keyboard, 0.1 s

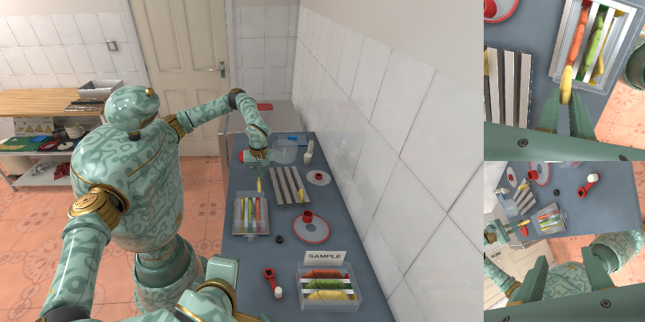R -40 483 261, 12 71 70, -14 71 -69, 46. L 44 628 736, 1 100 0, -100 1 -1, 14. Base. Camera 790, -2 59 80, 100 4 0

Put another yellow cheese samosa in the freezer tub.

L> a15 f3 s21 e1 x3
